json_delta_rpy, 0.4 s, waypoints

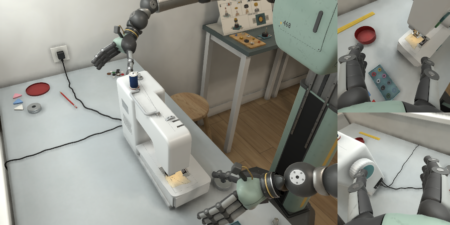R 671 -315 1014, 62 60 -51, 71 -71 2, 126, tips 0 -73 146, 23 74 147, 0 74 147, -23 73 146. L 517 262 910, 65 -46 -61, -58 -82 0, 126, tips 0 75 145, 23 -74 147, 0 -74 147, -23 -74 147. Base. Camera 777 636 1553, -26 -73 -63, -95 33 1

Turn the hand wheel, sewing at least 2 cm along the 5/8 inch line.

{"right": {"position": {"x": 10.1, "y": 10.1, "z": -51.0}, "rotation": {"roll": 0.8, "pitch": 0.5, "yaw": -0.2}, "thumb": {"thumb_x": 0.0, "thumb_y": -15.2, "thumb_z": -6.9}, "index": {"index_x": 0.0, "index_y": -0.2, "index_z": 0.3}, "middle": {"middle_x": 0.0, "middle_y": -0.2, "middle_z": 0.3}, "ring": {"ring_x": 0.0, "ring_y": -0.2, "ring_z": 0.3}}, "left": {"position": {"x": 1.1, "y": 0.3, "z": -0.7}, "rotation": {"roll": -0.1, "pitch": 0.0, "yaw": 0.0}, "thumb": {"thumb_x": 0.0, "thumb_y": 0.4, "thumb_z": -0.2}}, "base": {"forward": -0.2, "left": 0.0, "turn_left": 0.0}}
